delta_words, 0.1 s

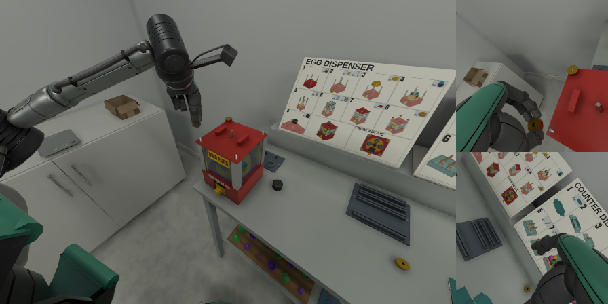R 569 222 97, -1 100 0, 16 1 99, 96, tips 15 -12 123, 24 106 124, 6 106 126, -10 41 66, -22 39 60. L -101 230 411, 1 100 0, 20 0 -98, 16, tips 15 -32 124, 24 -61 125, 6 -65 126, -10 -43 56, -22 -42 51. Base. Head 25 34. Camera 1309, -3 65 76, 100 5 0

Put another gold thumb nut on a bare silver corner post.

R right 0 close 1t500500500i500500500m500500500r500500499l500500500 L down 20 tipaway 0 close 15t502475490i498510497m499515494r500500500l501501501 B500500500 E499500
